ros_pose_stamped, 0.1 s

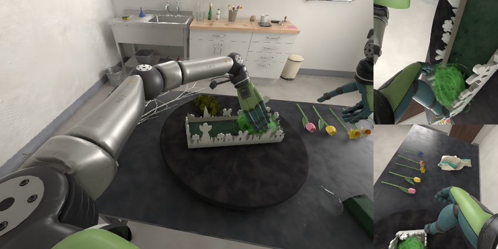R 745 -58 235, 17 43 -89, 32 -88 -36, 78, tips 15 0 125, 21 93 126, 4 93 125, -13 94 122, -27 95 107. L 663 145 138, 44 -47 -77, 82 56 12, 96, tips 15 19 120, 21 -112 121, 4 -113 122, -12 -113 118, -28 -110 98. Camera 114 52 556, 56 45 -69, 63 -78 0
right_pose: {position: {x: 0.7449, y: -0.0584, z: 0.2354}, orientation: {x: -0.961, y: -0.142, z: -0.118, w: 0.205}}
right_gripper: {position: 0.0781}
right_thumb: {thumb_x: 0.0152, thumb_y: 0.0000, thumb_z: 0.1246}
right_index: {index_x: 0.0207, index_y: 0.0932, index_z: 0.1255}
right_middle: {middle_x: 0.0037, middle_y: 0.0929, middle_z: 0.1254}
right_ring: {ring_x: -0.0126, ring_y: 0.0936, ring_z: 0.1218}
right_little: {little_x: -0.0274, little_y: 0.0946, little_z: 0.1071}
left_pose: {position: {x: 0.6632, y: 0.1451, z: 0.1380}, orientation: {x: 0.457, y: 0.821, z: -0.107, w: 0.324}}
left_gripper: {position: 0.0960}
left_thumb: {thumb_x: 0.0151, thumb_y: 0.0187, thumb_z: 0.1198}
left_index: {index_x: 0.0214, index_y: -0.1118, index_z: 0.1209}
left_middle: {middle_x: 0.0038, middle_y: -0.1127, middle_z: 0.1219}
left_ring: {ring_x: -0.0123, ring_y: -0.1128, ring_z: 0.1180}
left_little: {little_x: -0.0280, little_y: -0.1099, little_z: 0.0982}

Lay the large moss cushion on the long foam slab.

right_pose: {position: {x: 0.7451, y: -0.0582, z: 0.2353}, orientation: {x: -0.961, y: -0.142, z: -0.118, w: 0.205}}
right_gripper: {position: 0.0780}
right_thumb: {thumb_x: 0.0152, thumb_y: 0.0001, thumb_z: 0.1243}
right_index: {index_x: 0.0208, index_y: 0.0930, index_z: 0.1262}
right_middle: {middle_x: 0.0037, middle_y: 0.0920, middle_z: 0.1254}
right_ring: {ring_x: -0.0126, ring_y: 0.0940, ring_z: 0.1218}
right_little: {little_x: -0.0281, little_y: 0.0948, little_z: 0.1071}
left_pose: {position: {x: 0.6548, y: 0.1539, z: 0.1606}, orientation: {x: 0.457, y: 0.821, z: -0.107, w: 0.325}}
left_thumb: {thumb_x: 0.0152, thumb_y: 0.0194, thumb_z: 0.1192}
left_index: {index_x: 0.0214, index_y: -0.1124, index_z: 0.1212}
left_middle: {middle_x: 0.0039, middle_y: -0.1132, middle_z: 0.1217}
left_ring: {ring_x: -0.0123, ring_y: -0.1132, ring_z: 0.1180}
left_little: {little_x: -0.0283, little_y: -0.1106, little_z: 0.0981}
